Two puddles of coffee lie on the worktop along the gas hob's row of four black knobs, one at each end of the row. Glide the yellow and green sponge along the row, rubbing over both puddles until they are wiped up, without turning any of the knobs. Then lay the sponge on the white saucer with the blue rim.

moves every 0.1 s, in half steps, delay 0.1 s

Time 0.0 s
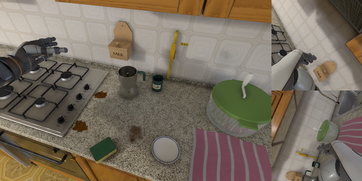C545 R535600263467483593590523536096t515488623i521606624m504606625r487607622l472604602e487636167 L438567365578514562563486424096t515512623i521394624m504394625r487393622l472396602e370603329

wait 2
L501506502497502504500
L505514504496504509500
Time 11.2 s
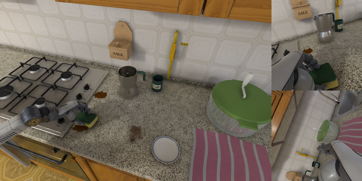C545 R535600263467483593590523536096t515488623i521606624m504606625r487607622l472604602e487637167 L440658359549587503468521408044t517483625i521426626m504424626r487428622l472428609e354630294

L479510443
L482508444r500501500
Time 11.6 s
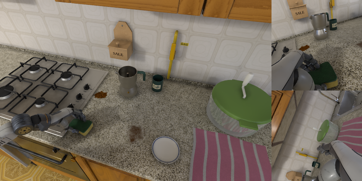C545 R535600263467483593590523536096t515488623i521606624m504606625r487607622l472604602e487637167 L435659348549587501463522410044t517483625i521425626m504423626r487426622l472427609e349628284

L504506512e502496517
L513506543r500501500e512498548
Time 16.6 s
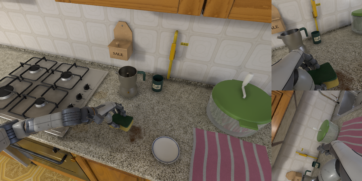C545 R535600263467483593590523536096t515488623i521606624m504606625r487607622l472604602e487636167 L487648346549587500462520410044t517483625i521426626m504423626r487420622l472427609e388632322

L593500453
L593500453
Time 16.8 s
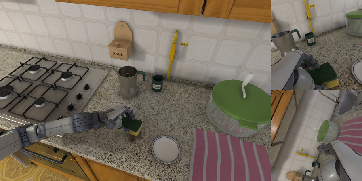C545 R535600263467483593590523536096t515488623i521606624m504606625r487607622l472604602e487636167 L495647342549587499462520410044t517483625i521426626m504423626r487420622l472427609e400636320

L592500452
L592500452
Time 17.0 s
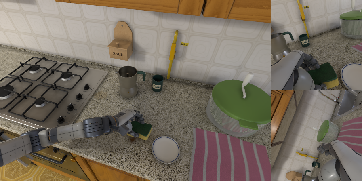C545 R535600263467483593590523536096t515488623i521606624m504606625r487607622l472604602e487636167 L508647336549587499462520410044t517483625i521426626m504423626r487420622l472427609e411638317

L588504456e582494471
L581510460
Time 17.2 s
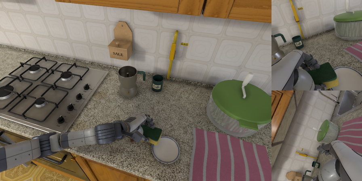C545 R535600263467483593590523536096t515488623i521606624m504606625r487607622l472604602e487636167 L518647330548588499462520410044t517483625i521426626m504423626r487420622l472427609e422639313

L561524470
L537536480
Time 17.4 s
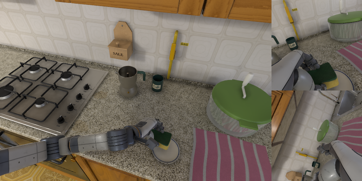C545 R535600263467483593590523536096t515488623i521606624m504606625r487607622l472604602e487636167 L527648325548588499461520410044t517483625i521426626m504423626r487420622l472427609e430637310

L519538490
L509532495
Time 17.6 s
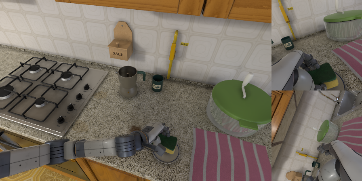C545 R535600263467483593590523536096t515488623i521606624m504606625r487607622l472604602e487636167 L531651323548588499461521410044t517483625i521426626m504423626r487420622l472427609e433638307

L502518499
hold
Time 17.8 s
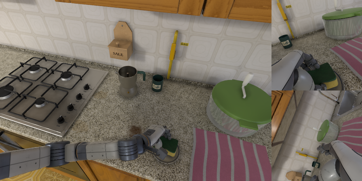C545 R535600263467483593590523536096t515488623i521606624m504606625r487607622l472604602e487636167 L533655322549587499461521410044t517483625i521426626m504423626r487420622l472427609e433638306

hold
hold
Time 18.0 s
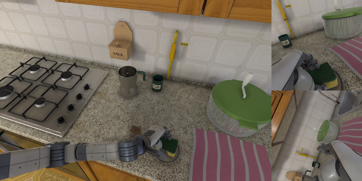C545 R535600263467483593590523536096t515488623i521606624m504606625r487607622l472604602e487636167 L533656322549587499461521410044t517483625i521426626m504423626r487420622l472427609e433639306

Lt498498500i500498500m501500500r500498500l500499500
Lt498508501i500489501m500492500r500492501l500489500
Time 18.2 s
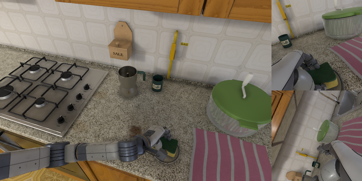C545 R535600263467483593590523536096t515488623i521606624m504606625r487607622l472604602e487636167 L533656322549587499461521410044t517483625i521426626m504423626r487420622l472427609e433639306

Lt498518500i500480500m500483500r500485500l500479498
Lt499519499i500480499m500482499r501485500l500478496
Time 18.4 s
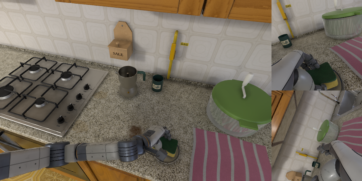C545 R535600263467483593590523536096t515488623i521606624m504606625r487607622l472604602e487636167 L533656322549587499461521410049t516485625i521423626m504420626r487417622l472423610e433639306

Lt499515498i500483498m500486499r501489499
Lt500507499m500494499
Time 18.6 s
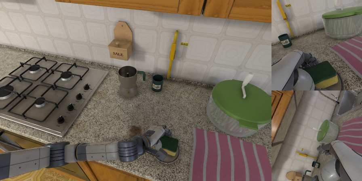C545 R535600263467483593590523536096t515488623i521606624m504606625r487607622l472604602e487636167 L533656322549587499462521410069t515495626i521412626m504411626r487409622l472410609e433639306

Lt500502500i500498500r500498500
hold
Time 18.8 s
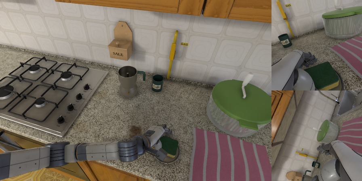C545 R535600263467483593590523536096t515488623i521606624m504606625r487607622l472604602e487636167 L533656322549587499462521410089t515505624i521400625m504401625r488402622l472402606e433639306

L500490500
L500474500
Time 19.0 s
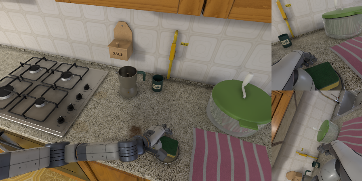C545 R535600263467483593590523536096t515488623i521606624m504606625r487607622l472604602e487636167 L533656322549587499462521410089t515505624i521401625m504401625r488401622l472402606e433639306

L500458500
L500442500
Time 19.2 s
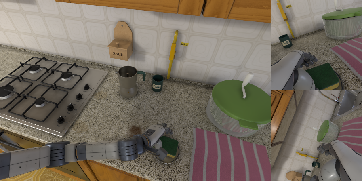C545 R535600263467483593590523536096t515488623i521606624m504606625r487607622l472604602e487636167 L533654322549587499462521410088t515505625i521401625m504401625r488401622l472402606e433638306

L490434494
L473430487e502486517
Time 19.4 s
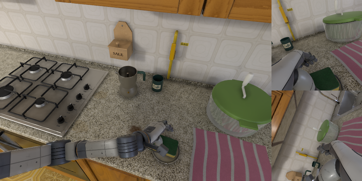C545 R535600263467483593590523536096t515488623i521606624m504606625r487607622l472604602e487636167 L533650322549587499462521410088t515505625i521401625m504401625r488401622l472402606e435637307

L458434484e492490520
L447440481
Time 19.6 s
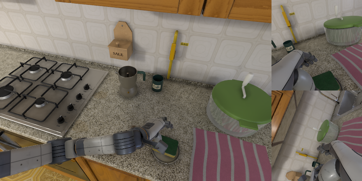C545 R535600263467483593590523536096t515488623i521606624m504606625r487607622l472604602e487636167 L530640321549587499462521410088t515505625i521401625m504401625r488401622l472402606e435635308

L450454481
L463468486
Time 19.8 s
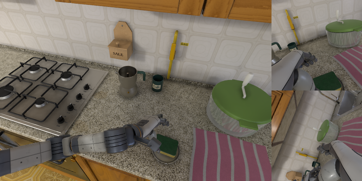C545 R535600263467483593590523536096t515488623i521606624m504606625r487607622l472604602e487636167 L524633319549587499462521410088t515505625i521401625m504401625r488401622l472402606e434635310

L479484491
L492494497
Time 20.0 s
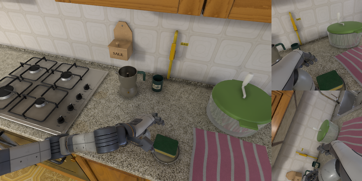C545 R535600263467483593590523536096t515488623i521606624m504606625r487607622l472604602e487636167 L520630317549587499462521410088t515505625i521401625m504401625r488401622l472402606e433635311

hold
hold
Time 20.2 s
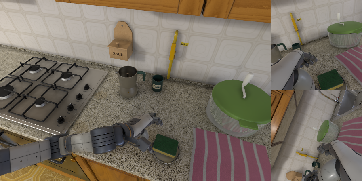C545 R535600263467483593590523536096t515488623i521606624m504606625r487607622l472604602e487636167 L519629317549587499462521410088t515505625i521401625m504401625r488401622l472402606e433635311

hold
hold
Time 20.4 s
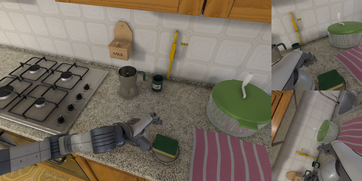C545 R535600263467483593590523536096t515488623i521606624m504606625r487607622l472604602e487636167 L519629317549587499462520410088t515505625i521401625m504401625r488401622l472402606e433635311

hold
hold
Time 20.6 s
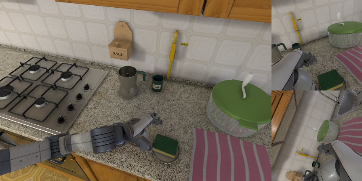C545 R535600263467483593590523536096t515488623i521606624m504606625r487607622l472604602e487636167 L519629317549587499462520410088t515505625i521401625m504401625r488401622l472402606e433635311

hold
hold
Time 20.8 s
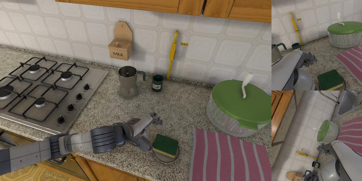C545 R535600263467483593590523536096t515488623i521606624m504606625r487607622l472604602e487636167 L519629317549587499462520410088t515505625i521401625m504401625r488401622l472402606e433635311

hold
hold
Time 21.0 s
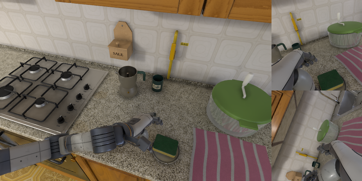C545 R535600263467483593590523536096t515488623i521606624m504606625r487607622l472604602e487636167 L519629317549587499462520410088t515505625i521401625m504401625r488401622l472402606e433635311

hold
hold
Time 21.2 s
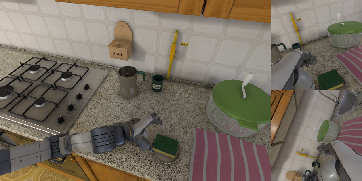C545 R535600263467483593590523536096t515488623i521606624m504606625r487607622l472604602e487636167 L519629317549587499462520410088t515505625i521401625m504401625r488401622l472402606e433635311

hold
hold
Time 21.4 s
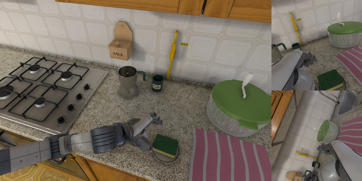C545 R535600263467483593590523536096t515488623i521606624m504606625r487607622l472604602e487636167 L519629317549587499462520410088t515505625i521401625m504401625r488401622l472402606e433635311

hold
hold
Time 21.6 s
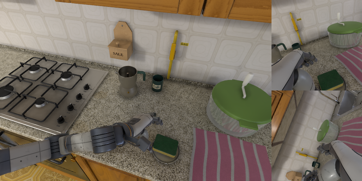C545 R535600263467483593590523536096t515488623i521606624m504606625r487607622l472604602e487636167 L519629317549587499462520410088t515505625i521401625m504401625r488401622l472402606e433635311

done
